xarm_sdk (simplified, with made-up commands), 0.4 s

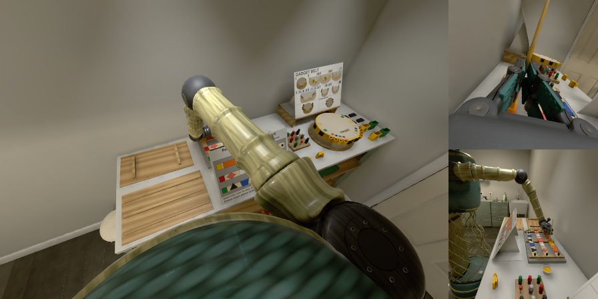R 817 -432 129, -8 -100 6, -100 8 1, 7. Base. Head -27 50. Camera 118 -35 818, 58 -29 -76, -45 -89 0
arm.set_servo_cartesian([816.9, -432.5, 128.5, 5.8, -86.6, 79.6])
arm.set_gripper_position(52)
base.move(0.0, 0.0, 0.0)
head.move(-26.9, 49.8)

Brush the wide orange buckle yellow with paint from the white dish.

arm.set_servo_cartesian([829.3, -432.9, 128.0, 5.8, -86.6, 79.5])
arm.set_gripper_position(0)
base.move(0.1, 0.0, 0.0)
